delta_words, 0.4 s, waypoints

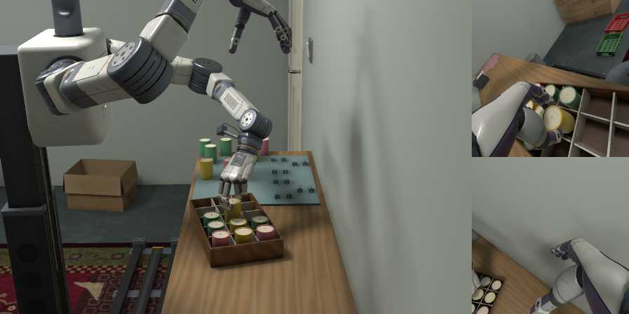R 47 237 1356, 0 100 0, 100 0 6, 96, tips 15 -12 123, 21 106 124, 4 106 125, -13 107 122, -28 104 102. L -23 681 1501, 0 100 0, 52 0 86, 39, tips 15 -18 125, 24 -72 125, 7 -72 126, -10 -43 56, -22 -42 51. Base. Camera 786, -1 34 94, 100 2 0

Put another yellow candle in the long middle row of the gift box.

R right 0 L down 35 away 1 tipaway 0 close 15t501486498i499507499m500506499r500500500l501501500 B500500500
